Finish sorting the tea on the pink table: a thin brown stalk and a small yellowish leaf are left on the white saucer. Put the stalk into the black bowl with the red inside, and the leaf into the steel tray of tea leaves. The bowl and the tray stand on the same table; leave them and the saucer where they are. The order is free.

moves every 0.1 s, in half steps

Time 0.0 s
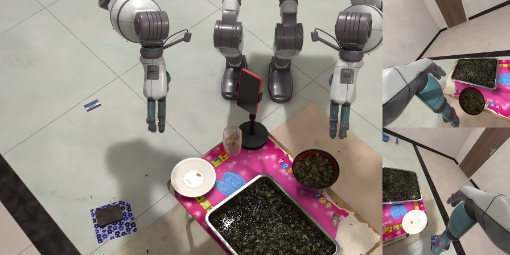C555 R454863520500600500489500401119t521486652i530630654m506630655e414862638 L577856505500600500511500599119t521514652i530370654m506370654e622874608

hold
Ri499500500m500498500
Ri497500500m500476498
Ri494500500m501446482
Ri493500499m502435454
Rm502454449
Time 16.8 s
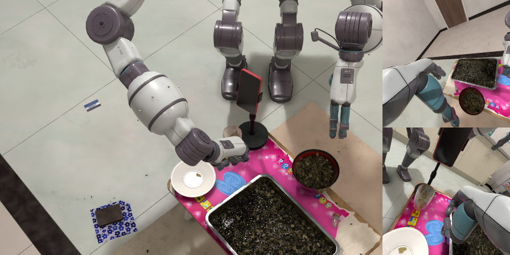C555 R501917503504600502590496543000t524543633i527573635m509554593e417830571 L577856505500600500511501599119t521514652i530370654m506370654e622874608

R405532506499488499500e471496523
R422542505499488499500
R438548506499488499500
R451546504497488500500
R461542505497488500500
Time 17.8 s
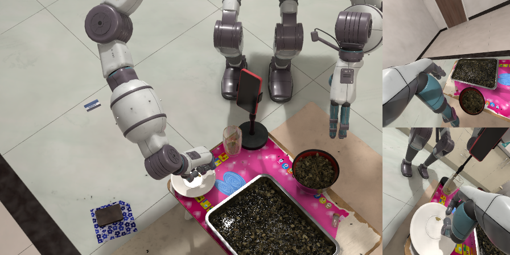C555 R478933504507600500582494557000t524543633i527573635m509554593e415833576 L577856505500600500511500599119t521514652i530370654m506370654e622874608

hold
R500500500
hold
hold
R500502500
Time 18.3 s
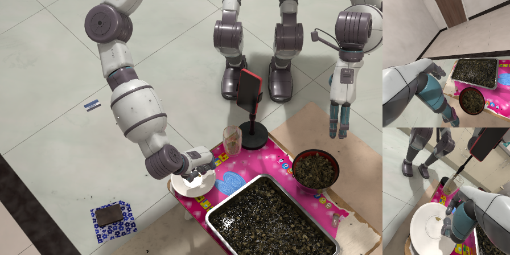C555 R478933504506600500581495558000t524543633i527573635m509554593e415833576 L577856505500600500511500599119t521514652i530370654m506370654e622874608

R497508506
R492518512500502500500
R491526513
R492528512500502500500e500506506
R498526509500502500500e503504503
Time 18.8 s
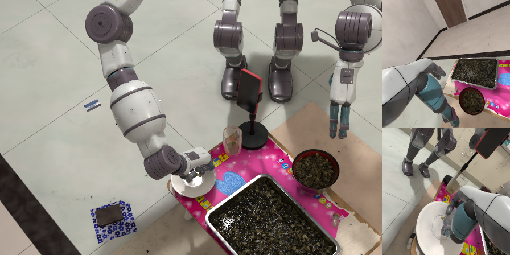C555 R477938506506600500582495557000t524543633i527573635m509554593e415835577 L577856505500600500511500599119t521514652i530370654m506370654e622874608

R496520504500502500500
R499516501
R500514500
R503512500
R500510500
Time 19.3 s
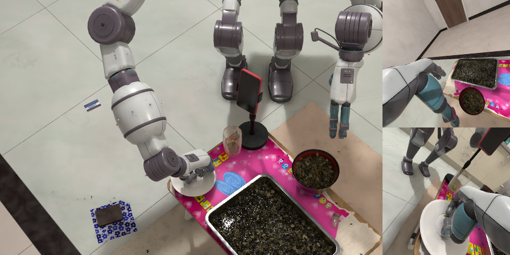C555 R477941507506600500583495556000t524543633i527573635m509554593e417836577 L577856505500600499511501599119t521514652i530370654m506370654e622874608

hold
Rt500500501i499500501
hold
hold
Rt500501501i500499501
Rt500504500i501496500
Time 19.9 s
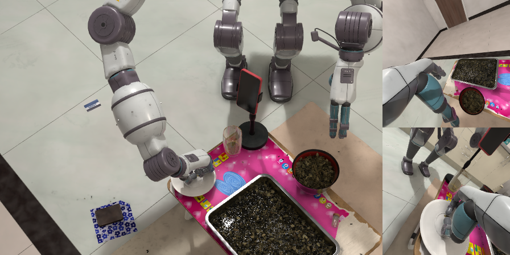C555 R477941507507600500583494556000t524544633i527573635m509554593e417836577 L577856505500600499511501599119t521514652i530370654m506370654e622874608

Ri501495500
Rt500504500i501495500
Rt500503501i500496501
Rt500499500i500499500
Rt500503498i500497498m500500498
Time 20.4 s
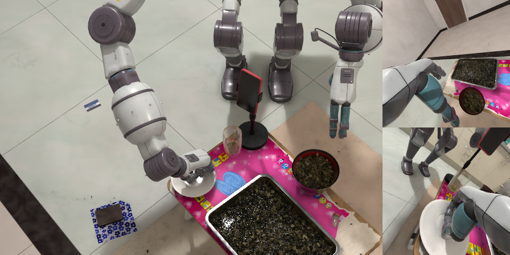C555 R477941507507600500583494556000t524548633i528566635m509554593e417836577 L577856505500600499511501599119t521514652i530370654m506370654e622874608

Rt501505497i501496498m500499496
hold
Rt501505498m500500496
Rt501505498i500496499m500500496
Rt501506498m500500496
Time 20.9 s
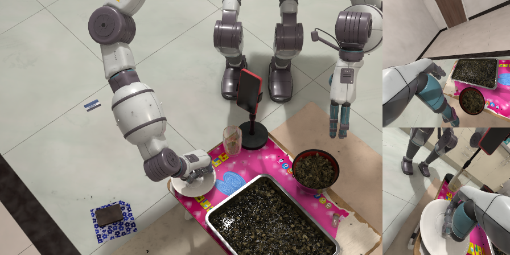C555 R477942507506600500583494556000t524549632i528564634m509554587e417836577 L577856505500600499511501599119t521514652i530370654m506370654e622874608

Rm500500496
Ri501496498m500500496
Rm500500496
hold
Rm500501498
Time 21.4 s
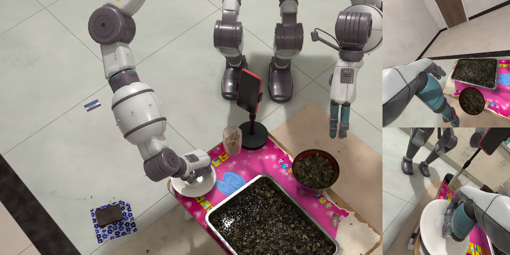C555 R477942507506600500583494556000t524549633i528564634m509554580e417836577 L577856505500600499511501599119t521514652i530370654m506370654e622874608

Rm500501498
Rm500502498
R500500500m500501499
R500492500
R500486500
R500480500t501506497
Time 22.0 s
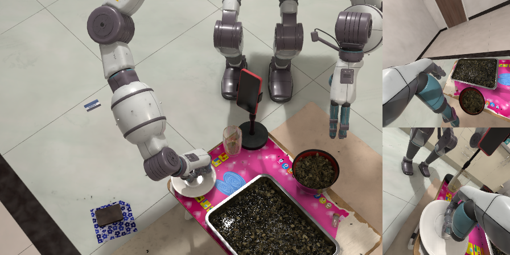C555 R477941507506600500583495556000t524549633i528564634m509556578e416836577 L577856505500600500511500599119t521514652i530370654m506370654e622874608

R501476499
R503474497
R505472491
R508472488
R507482490
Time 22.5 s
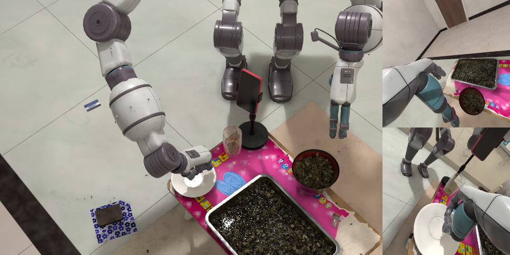C555 R478933505506600500583495556000t524549633i528564634m509556578e414833577 L577856505500600500511500599119t521514652i530370654m506370654e622874608

R503494497
hold
hold
R505488491500508500500
R513476482500516500500e493488496
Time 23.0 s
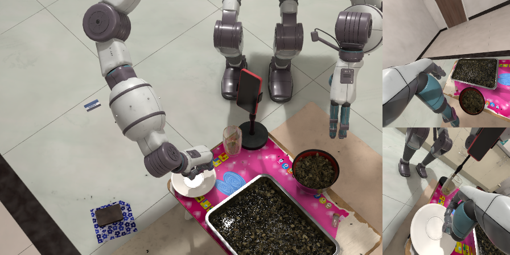C555 R479931504506600500585495553000t524549633i528564634m509556578e414833577 L577856505500600500511500599119t521514652i530370654m506370654e622874608

R523466469501520501500
R533466457501524501500
R548478441501526501500
R558488428499526501500
R567494418499526501500
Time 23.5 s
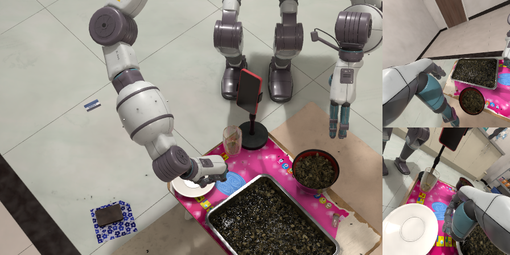C555 R490925489504600500594496533000t524549633i528564634m509556578e419832571 L577856505500600500511500599119t521514652i530370654m506370654e622874609

R565498413500526503500e570500447
R567500415500526503500e575496444
R566500416497526503500e576496450
R563502422497526503500e576496458
R555508431497526503500e573498464
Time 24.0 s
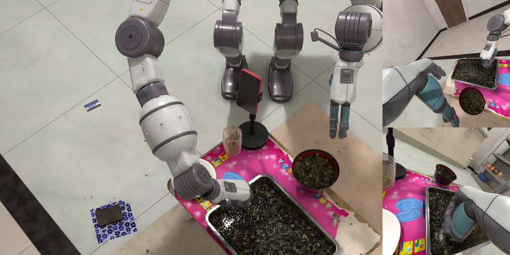C555 R506925470503600501599497513000t524549633i528564634m509556578e440831558 L577856505500600500511500599119t521514652i530370654m506370654e622874608

R543524444499526501500e565504476
R531540460499526501500e553510486
R517548478497526503500e531516501
R507544490497526503500
R500538497497524503500
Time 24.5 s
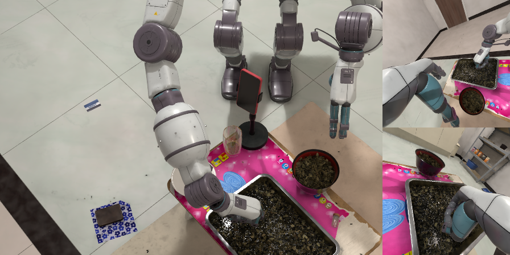C555 R513935461501600501599499487000t524549633i528564634m509556578e453833554 L577856505500600500511501599119t521514652i530370654m506370654e622874608

R500528500499518501500
R500516500499510501500
L500500500
hold
hold
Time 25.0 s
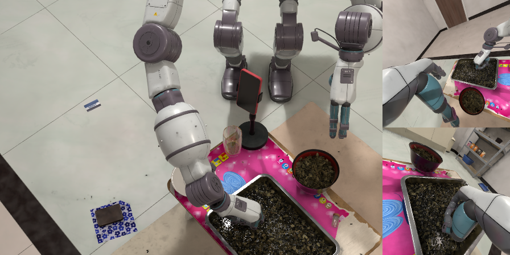C555 R513938460500600500598500481000t524549633i528564634m509556578e452835556 L577856505500600500511501599119t521514652i530370654m506370654e622874609

Rt501503498i500498499m500500501
Rt500493501i498509501m500499506
Rt500481501i497521501m500501509
Rt501479502i498518501m500499511
Rt500485501i498516500m500499509
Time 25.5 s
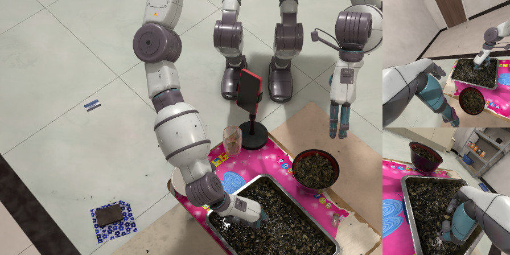C555 R513938461500600500598500481018t524531634i526584635m509555590e452835556 L577856505500600500511500599119t521514652i530370654m506370654e622874609

Rt500492500
Rt500497499
hold
hold
hold
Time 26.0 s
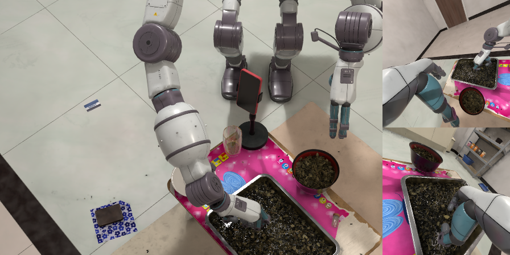C555 R513938461500600500598500481026t524526633i525590635m509554593e452835556 L577856505500600500511500599119t521514652i530370654m506370654e622874609

hold
hold
R500490500
R500476500
R500456500
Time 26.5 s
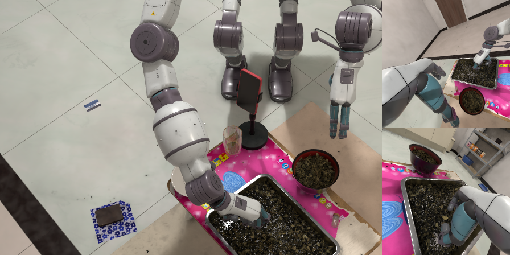C555 R513934461500600500598500481026t524526633i525590635m509554593e450835556 L577856505500600500511500599119t521514652i530370654m506370654e622874609

R500438500
R500422503e443470500
R502412507e438464500
R502412513e441466503
R502420521e445470507
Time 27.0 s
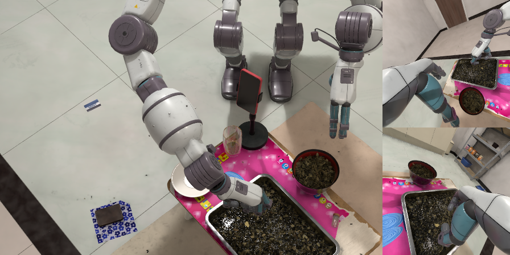C555 R513914463499600499598501481026t524526633i525590635m509554593e436827557 L577856505500600500511500599119t521514652i530370654m506370654e622874608

R501430523e451474509
R504442522e461478507
R504454517
R502466515
R501480511
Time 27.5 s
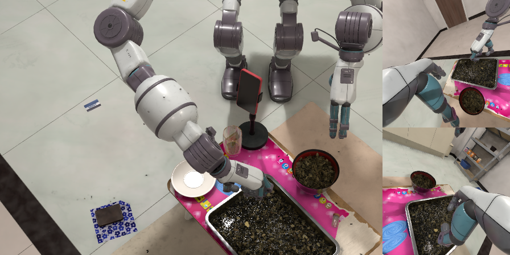C555 R514901468499600500598501481026t524526633i525590635m509554593e425822559 L577856505500600500511500599119t521514652i530370654m506370654e622874608

hold
R500498500
hold
hold
hold
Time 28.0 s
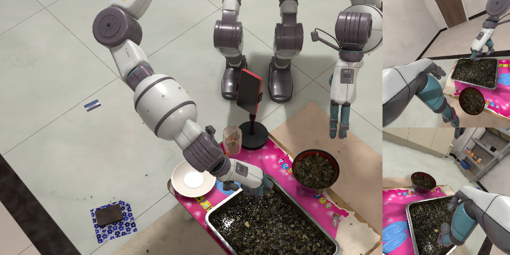C555 R514900468500600500598500481026t524526633i525590635m509554593e425822559 L577856505500600500511500599119t521514652i530370654m506370654e622874608

hold
hold
hold
hold
hold
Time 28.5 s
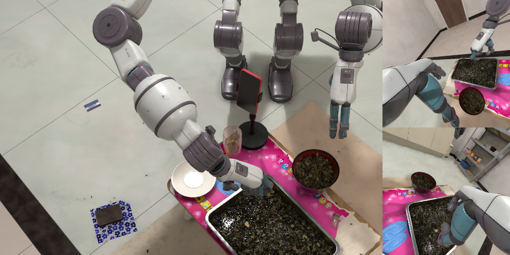C555 R514900468500600500598500481026t524526633i525590635m509554593e425822559 L577856505500600500511500599119t521514652i530370654m506370654e622874608

done
